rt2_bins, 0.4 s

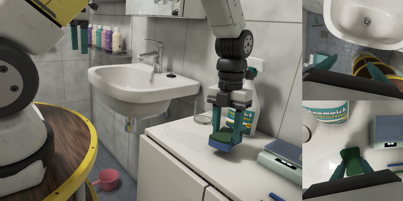R 614 -237 55, 2 -10 -100, 17 -98 10, 50. L 395 376 229, 0 0 -100, 0 -100 0, 110. Camera 90 -564 359, 56 75 -34, 81 -58 6

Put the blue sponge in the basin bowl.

0 117 185 165 133 129 118 142 128 128 128 128 128 128 0
